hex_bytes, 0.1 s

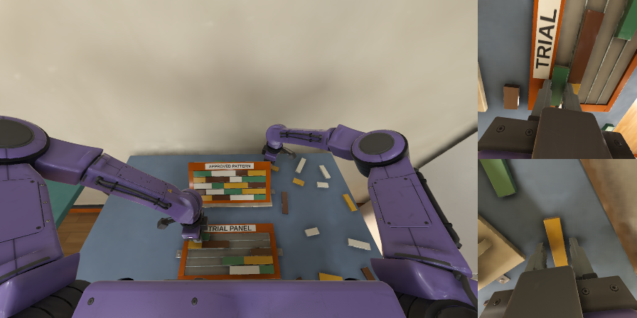R 153 647 473, 0 100 0, 42 0 91, 40. L -148 637 143, 1 99 -15, 2 -15 -99, 22. Base. Head 0 52. Camera 665, 0 78 62, 100 0 0

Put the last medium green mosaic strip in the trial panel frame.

7FB7FB804800800800DC37FB7FF8007F7809807930800800800800800
